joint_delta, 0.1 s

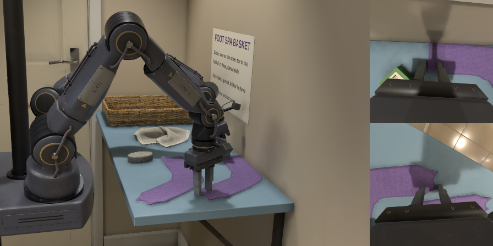R joints -3 31 -5 103 -23 46 76, 468 -228 19, 4 2 -100, -87 -49 -4, 35. L joints -16 55 0 71 -30 43 29, 645 57 21, 32 -6 -94, -7 -100 4, 28. Torso joints 405. Base. Camera 58 -1382 538, 28 92 -26, 96 -28 4

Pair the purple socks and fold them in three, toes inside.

R502507498503498488502500 L500505496506496486505500 B500500500
